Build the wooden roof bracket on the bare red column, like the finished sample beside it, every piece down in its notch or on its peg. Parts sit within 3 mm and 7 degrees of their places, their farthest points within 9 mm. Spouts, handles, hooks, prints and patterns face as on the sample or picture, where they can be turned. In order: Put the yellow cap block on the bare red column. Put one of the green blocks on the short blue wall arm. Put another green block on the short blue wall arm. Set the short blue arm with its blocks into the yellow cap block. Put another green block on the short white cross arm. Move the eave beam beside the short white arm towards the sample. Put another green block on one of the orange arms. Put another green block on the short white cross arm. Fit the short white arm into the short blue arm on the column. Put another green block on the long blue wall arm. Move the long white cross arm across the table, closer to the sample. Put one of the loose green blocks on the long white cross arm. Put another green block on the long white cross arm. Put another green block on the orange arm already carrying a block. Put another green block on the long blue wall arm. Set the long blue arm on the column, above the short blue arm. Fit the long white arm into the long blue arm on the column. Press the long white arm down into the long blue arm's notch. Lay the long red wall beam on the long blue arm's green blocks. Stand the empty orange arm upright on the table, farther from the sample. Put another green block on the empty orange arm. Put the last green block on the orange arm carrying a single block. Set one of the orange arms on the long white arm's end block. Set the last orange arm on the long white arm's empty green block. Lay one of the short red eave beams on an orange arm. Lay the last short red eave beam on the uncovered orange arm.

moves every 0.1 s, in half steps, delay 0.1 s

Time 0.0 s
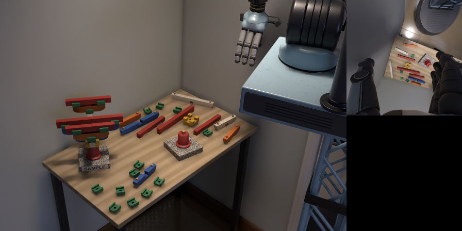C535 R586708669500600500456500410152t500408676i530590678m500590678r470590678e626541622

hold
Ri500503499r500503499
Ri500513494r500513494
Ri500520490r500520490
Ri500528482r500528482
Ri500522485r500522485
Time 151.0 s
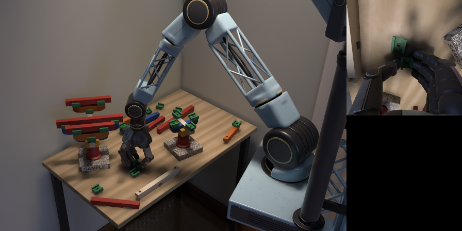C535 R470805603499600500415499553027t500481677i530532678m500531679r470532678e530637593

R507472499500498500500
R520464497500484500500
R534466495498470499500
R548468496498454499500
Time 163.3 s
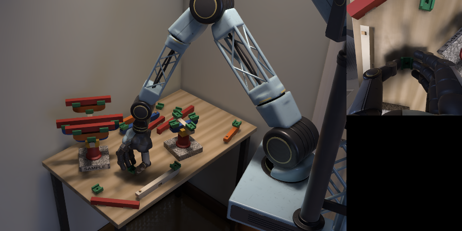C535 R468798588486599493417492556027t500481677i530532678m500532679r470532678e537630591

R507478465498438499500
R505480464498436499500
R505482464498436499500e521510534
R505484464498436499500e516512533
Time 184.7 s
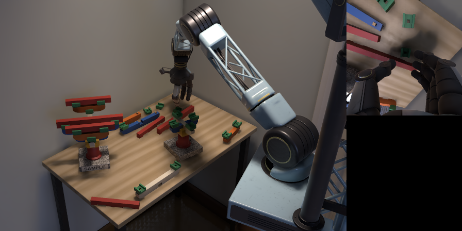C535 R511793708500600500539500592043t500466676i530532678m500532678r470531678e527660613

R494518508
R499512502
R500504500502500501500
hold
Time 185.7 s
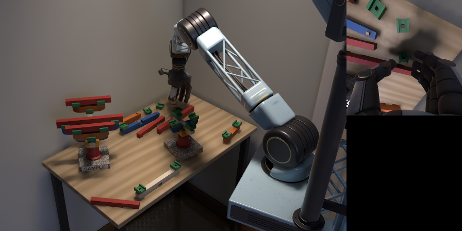C535 R510798709500600500542500591043t500466676i530532678m500532678r470531678e526664615

R501538498501498498500
R501532498
R500520500500500500500
R502510501
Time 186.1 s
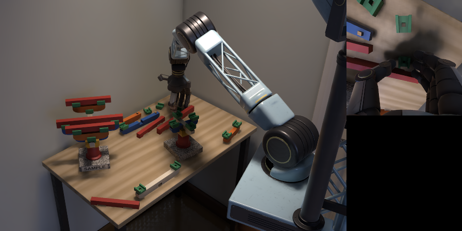C535 R510805709501600500542499591043t500466676i530532678m500532678r470531678e525667616

hold
R498500499
hold
Rt500510500m500493501
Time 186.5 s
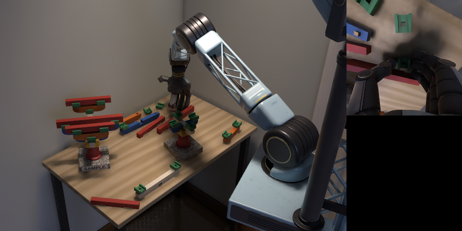C535 R510806709500600500542500591043t500466676i530532678m500532678r470531678e525668616

Rt500514499m500490499
Rt500514499m500489498
Rt500515498m500488497
Rt500515497m500487496
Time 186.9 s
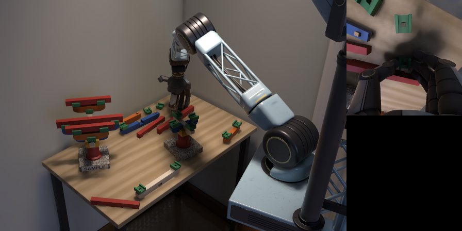C535 R510806709500600500542500591028t500475676i530532678m500527678r470531678e525668616

Rt500515497
Rt500516496
hold
Rm500483495
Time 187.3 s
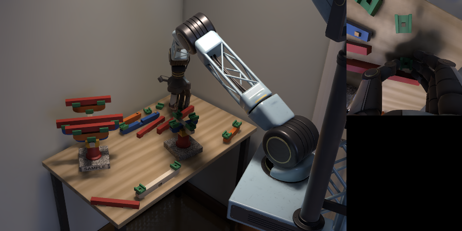C535 R510806709500600500542500591027t500480677i530532678m500530679r470531678e525668616

Rt500512497
hold
hold
hold
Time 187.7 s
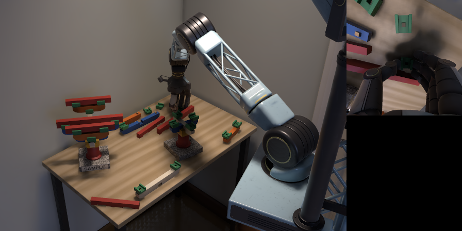C535 R510806709500600500542500591027t500480677i530532678m500531679r470531678e525668616

R500488500
R498474499500498500500
R489464494500488500500
R479464489500476500500
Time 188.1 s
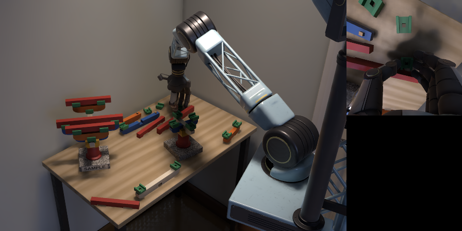C535 R509801708500600501539499592027t500481677i530532678m500531679r470531678e525665615

R470466484500460500500
R466470480500448500500
R461472479500442500500
R459476479498442499500
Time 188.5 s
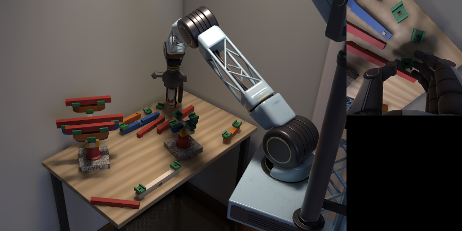C535 R502795704500600501504499600027t500481677i530532678m500531679r470531678e527659612

R461478479498440499500
R461480479499440502500
R463484480499440502500e504486493
R466488480500442500500
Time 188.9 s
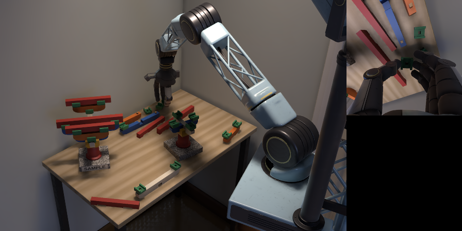C535 R494790700500600500460499592027t500481677i530532678m500531679r470531678e528656611

R466492482500448500500
R475498487500458500500
R486510493500472500500
R489518494499486502500
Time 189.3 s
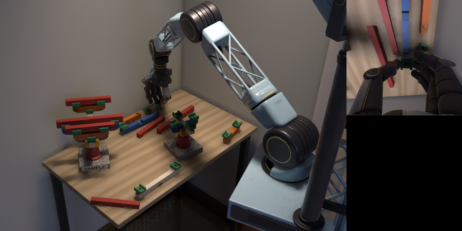C535 R488790697500600501434499575027t500481677i530532678m500531679r470531678e528655610

R496516498500494500500
R500510500500498500500
hold
hold
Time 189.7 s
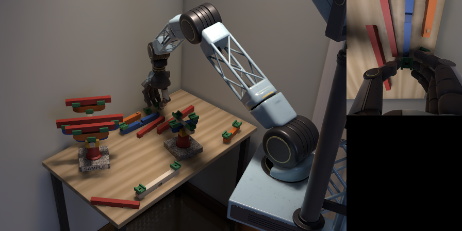C535 R488793697500600500431499573027t500481677i530532678m500531679r470531678e528656611

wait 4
R500500500
hold
hold
R493504492501500498500
R485510485
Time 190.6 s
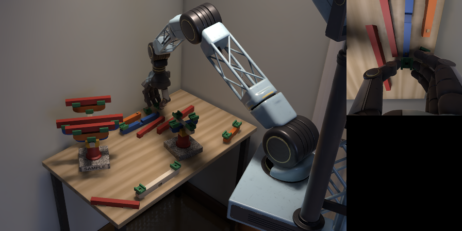C535 R488793696500600500432499573027t500481677i530532678m500531679r470531678e528656611

R484512483500498496500
R490512488
R494510494
R498510499
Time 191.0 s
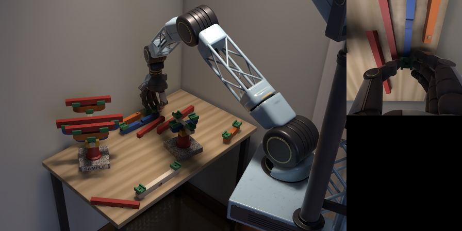C535 R485796694502600501431501572027t500481677i530532678m500531679r470531678e525658610

R500510500
R500512500
R498512499
R498516499
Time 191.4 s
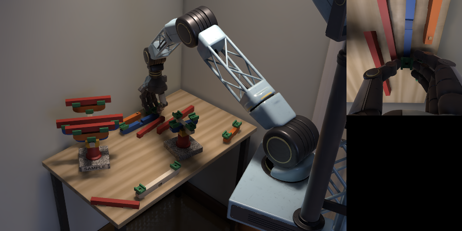C535 R485798694502600501431501572027t500481677i530532678m500531679r470531678e525659610

R499516497
R499512497
hold
hold
R500506500
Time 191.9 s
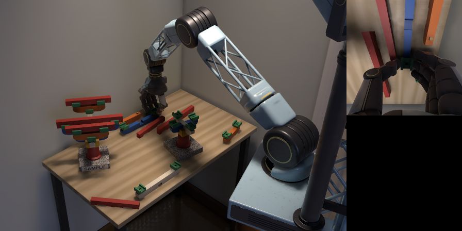C535 R485799694502600501431500572027t500480677i530532678m500531679r470531678e524659610

R500502500
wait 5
R497508496
R496512495
R494516494
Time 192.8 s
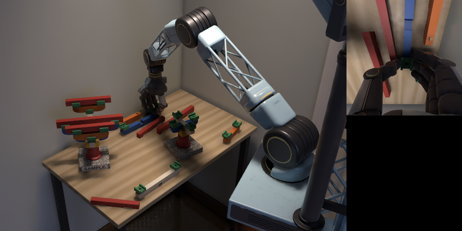C535 R485799694502600501431500573027t500481677i530532678m500531679r470531678e524660610

R494518494
R496514495500500500500
hold
R496502498
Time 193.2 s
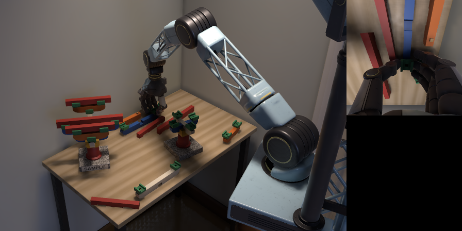C535 R484800693501600501431500573027t500480677i530532678m500531679r470531678e524660610

R498496499
R498496499
hold
hold
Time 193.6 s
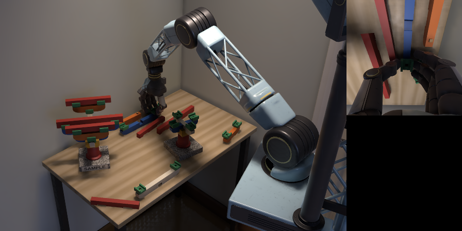C535 R484799693502600501431500573027t500480677i530532678m500531679r470531678e524660610

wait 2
Rt500489499m500509500
Rt500491498
Rt500492497m500509500
Rt500494499m500506500
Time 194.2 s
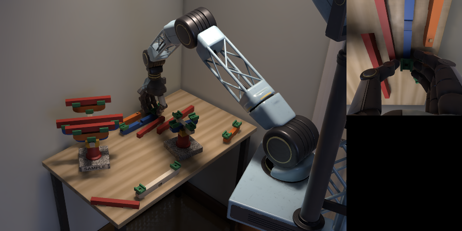C535 R484799693502600501431500573042t500473676i530532678m500538679r470531678e524660610

Rt500499500m500501499
Rt500502501
Rt500504501m500498500
Rm500499500
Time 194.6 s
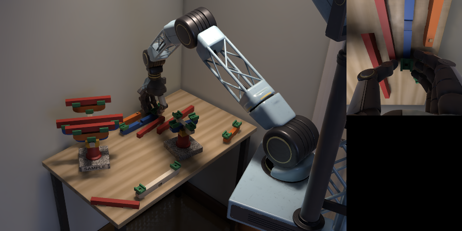C535 R484799693502600501431500573043t500473676i530532678m500539678r470531678e524660610

Rt500502500
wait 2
R500488500
R499476497
R495466484
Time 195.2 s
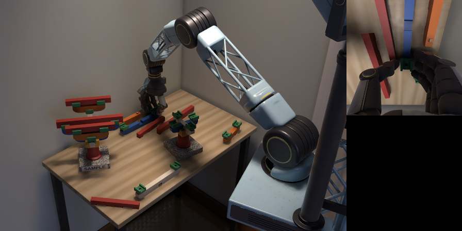C535 R484798693502600501431500573040t500475676i530532678m500539678r470531678e524658609

R494464468
R493472453
R492482451
R492492460500500500500
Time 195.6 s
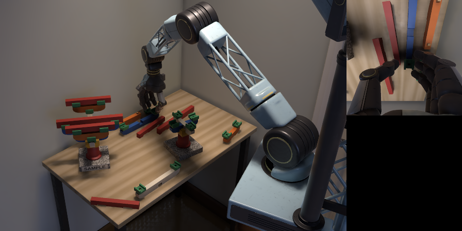C535 R483791686501600501431500572040t500475676i530532678m500539678r470531678e525651603

R494496472
R499498486
R498500495
R499500497
